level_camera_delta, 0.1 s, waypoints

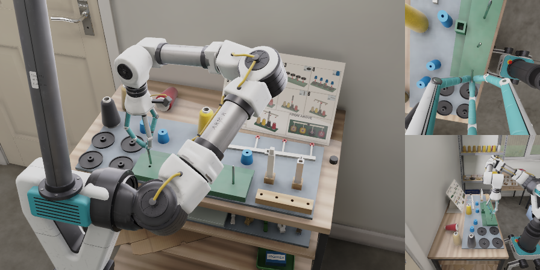R -207 973 1026, 1 100 0, -57 0 -82, 3, tips 0 -10 199, 7 4 199, -5 2 199. Base. Camera 1103, -3 68 74, 100 4 0

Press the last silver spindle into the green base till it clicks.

R500504500500500501497t500504499i493496497m507495497 B500500500
